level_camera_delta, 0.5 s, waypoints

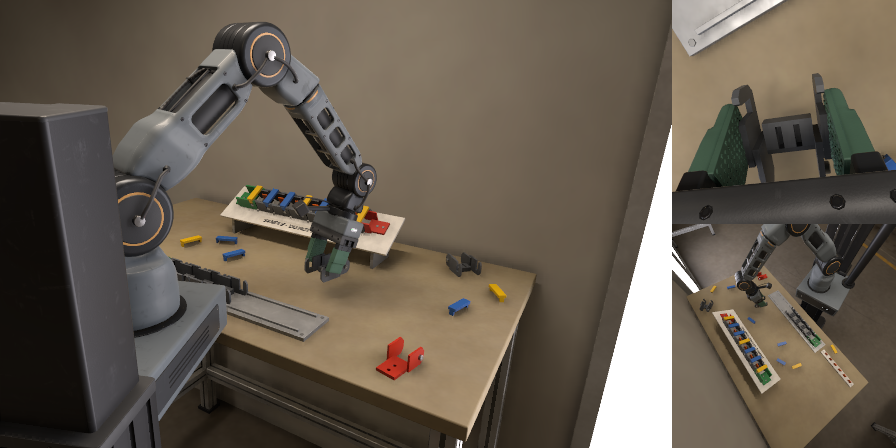R -12 409 941, -31 92 -24, -68 -3 74, 55. Base. Camera 489, 1 33 95, 100 -3 0

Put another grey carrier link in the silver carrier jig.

R448491477500410502491 B500500500
